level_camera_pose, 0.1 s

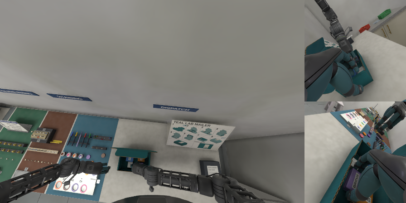R -98 916 -126, 2 99 14, -100 1 8, 51, tips 15 12 124, 24 79 125, 6 79 125, -10 42 56. L -325 834 -126, 25 97 -3, -96 26 9, 34, tips 15 -22 125, 24 -71 125, 6 -71 125, -10 -40 66. Base. Head 0 66. Camera 966, 0 91 41, 100 0 0
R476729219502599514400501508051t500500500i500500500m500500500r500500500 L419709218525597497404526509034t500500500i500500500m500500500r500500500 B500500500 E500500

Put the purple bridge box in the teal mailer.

R476735218501599514400500508036t501513498i499494499m500493499r500499500 Lr500500499
